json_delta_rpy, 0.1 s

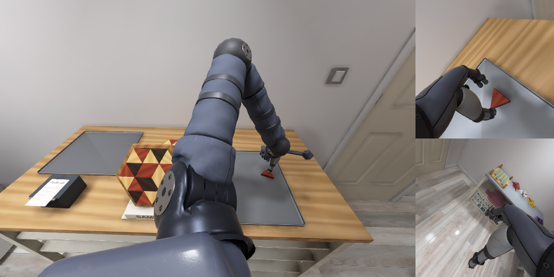R 599 -216 413, 0 0 -100, 100 0 0, 96, tips 15 -12 123, 21 106 124, 4 106 125, -13 107 122, -28 104 102. L 435 521 68, 0 1 -100, -51 -86 -1, 56, tips 15 -11 124, 23 -82 125, 6 -82 125, -10 -41 66, -21 -39 59. Base. Head 80 37. Camera 67 85 597, 14 78 -61, 98 -18 0

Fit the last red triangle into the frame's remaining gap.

{"left": {"position": {"x": 1.3, "y": -0.5, "z": -11.4}, "rotation": {"roll": -0.2, "pitch": 0.0, "yaw": -1.7}}}
